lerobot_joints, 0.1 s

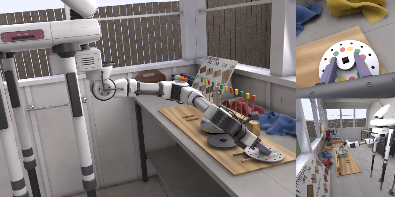R joints -1 80 95 94 150 83 -90, 776 -416 875, 75 -12 -65, -15 -99 1, 39. Torso joints 636. Base. Camera 111 -1238 1376, 25 93 -26, 96 -28 -8
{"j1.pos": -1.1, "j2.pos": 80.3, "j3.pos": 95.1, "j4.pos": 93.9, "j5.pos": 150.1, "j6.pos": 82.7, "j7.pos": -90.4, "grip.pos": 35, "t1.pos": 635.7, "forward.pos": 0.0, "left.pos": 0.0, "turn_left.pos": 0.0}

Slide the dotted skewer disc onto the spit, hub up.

{"j1.pos": -1.3, "j2.pos": 80.6, "j3.pos": 94.8, "j4.pos": 94.2, "j5.pos": 149.7, "j6.pos": 83.0, "j7.pos": -90.2, "grip.pos": 27, "t1.pos": 635.7, "forward.pos": -0.1, "left.pos": -0.2, "turn_left.pos": 0.0}
